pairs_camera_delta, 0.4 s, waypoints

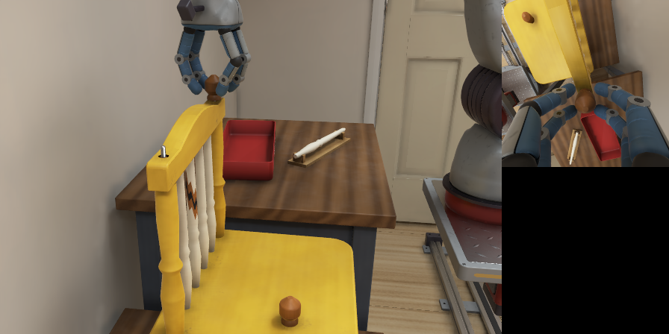R -61 -136 851, 0 93 36, -93 -13 35, 26, tips 18 -21 147, 18 21 147, -18 21 146, -18 -21 147. Base. Camera 1191, 0 -93 -36

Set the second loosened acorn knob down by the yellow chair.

position x=-1 y=+0 z=+0 rotation rx=+0.0 ry=+49.5 rz=+19.2 grip=-4 thumb thumb_x=+0 thumb_y=+3 thumb_z=+0 index index_x=+0 index_y=-3 index_z=+0 middle middle_x=+0 middle_y=-3 middle_z=+0 ring ring_x=+0 ring_y=+4 ring_z=+0 | base forward=+0 left=+0 turn_left=+0.0
